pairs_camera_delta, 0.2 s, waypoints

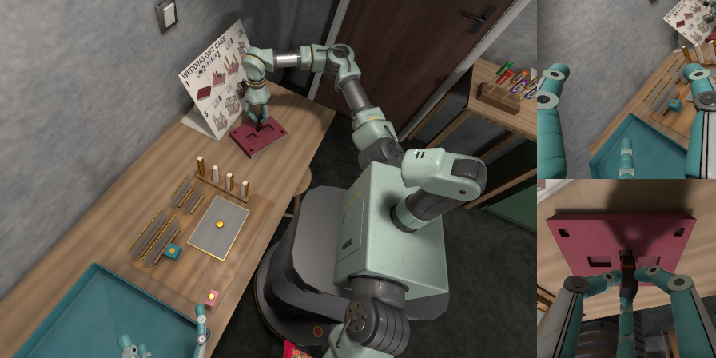R -38 -246 1099, 3 64 77, 98 -16 9, 19, tips 0 -14 146, 17 10 146, -16 9 146. L -207 290 507, -49 -75 44, 85 -31 42, 142, tips 0 82 147, 71 -41 147, -71 -41 147. Camera 928, 13 -49 -86

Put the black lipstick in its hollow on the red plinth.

R: position x=-1 y=+0 z=+0 rotation rx=+1.5 ry=-2.7 rz=-3.8 grip=-14 thumb thumb_x=+0 thumb_y=+6 thumb_z=-3 index index_x=-11 index_y=-6 index_z=-6 middle middle_x=+10 middle_y=-3 middle_z=-4 | L: position x=+0 y=+1 z=+0
